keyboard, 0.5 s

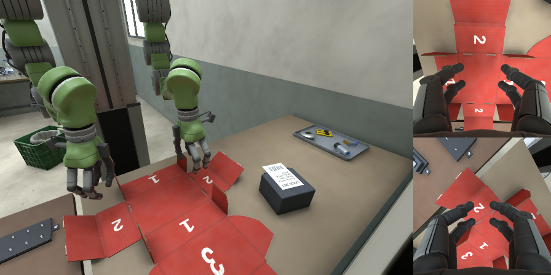R -283 363 364, -5 100 -4, 8 4 100, 27, tips 18 -22 147, 18 22 147, -18 22 147, -18 -22 147. L -41 359 481, 5 100 3, 59 0 -81, 67, tips 18 42 147, 18 -41 147, -18 -41 147, -18 41 147. Base. Camera 488, 0 50 87, 100 -1 0

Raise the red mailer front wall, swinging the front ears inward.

R> d12 f5 w55 i1 e39 l3 L> a64 f27 s54 k2 j1 z3
